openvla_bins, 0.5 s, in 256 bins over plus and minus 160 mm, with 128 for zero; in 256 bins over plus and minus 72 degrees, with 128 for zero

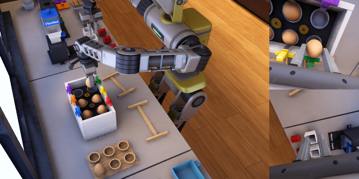R -227 -317 1504, 0 70 71, -91 29 -29, 22. L -214 -46 1318, 0 70 72, -41 -65 64, 41. Base. Camera 1070, 0 -70 -71

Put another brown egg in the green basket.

128 128 128 128 128 128 51 128 133 133 128 128 128 90 128 128 128
